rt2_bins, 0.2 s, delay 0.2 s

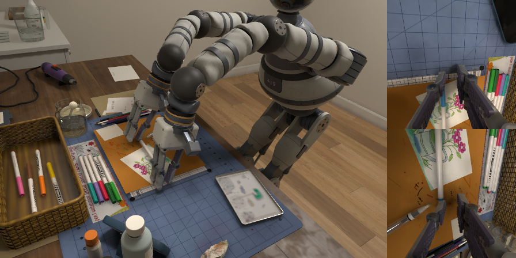R 633 42 35, 47 -1 -88, 88 0 47, 21. L 636 233 33, 24 1 -97, 97 0 24, 21. Camera 844 672 497, -45 -70 -56, -86 51 6

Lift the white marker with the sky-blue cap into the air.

0 128 125 134 128 128 128 211 128 129 131 128 128 128 211
